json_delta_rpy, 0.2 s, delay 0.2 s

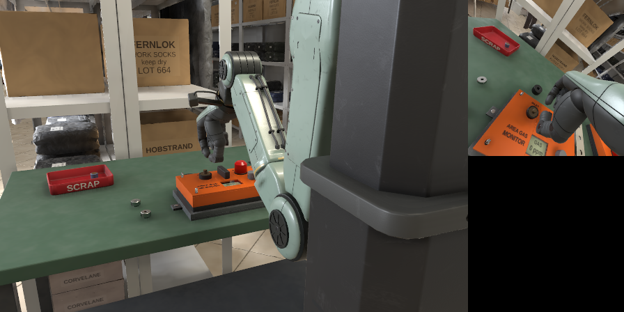R 520 35 99, 5 0 -100, 100 5 5, 8, tips 22 36 128, 24 73 130, 8 53 89, -13 48 79. Base. Camera -326 281 367, 90 -33 -28, -34 -94 0

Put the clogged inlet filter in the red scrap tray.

{"arm": {"grip": 0.00, "thumb": {"thumb_x": 0.5, "thumb_y": 3.4, "thumb_z": -1.5}, "index": {"index_x": 1.0, "index_y": -2.9, "index_z": -1.3}, "middle": {"middle_x": 0.5, "middle_y": -0.1, "middle_z": -1.8}, "ring": {"ring_x": 0.1, "ring_y": 0.5, "ring_z": -1.1}}}
